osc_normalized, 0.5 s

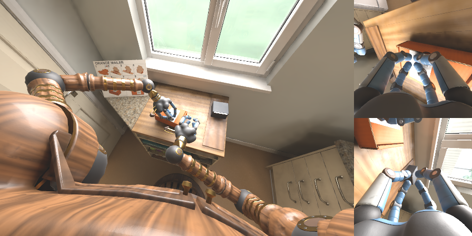R 504 51 170, 92 -10 -37, 18 -73 66, 23, tips 0 -21 179, 22 0 179, 0 22 179, -22 0 179. L 546 201 93, -7 -53 -84, -63 68 -38, 14, tips 0 15 178, 18 0 179, 0 -18 179, -17 -1 178. Base. Camera 102 24 816, 52 16 -84, 30 -96 0

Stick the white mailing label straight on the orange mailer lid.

[0.002, -0.001, -0.001, 0.000, 0.000, 0.000, 0.76, 0.000, 0.000, 0.000, 0.000, 0.000, 0.000, 0.000, 0.000, 0.000, 0.000, 0.000, 0.000, 0.062, -0.009, 0.167, 0.000, 0.000, 0.000, 0.83, 0.000, 0.007, 0.003, 0.000, 0.000, 0.000, 0.000, 0.000, 0.000, 0.000, 0.000, 0.000, 0.000, 0.000, 0.000]
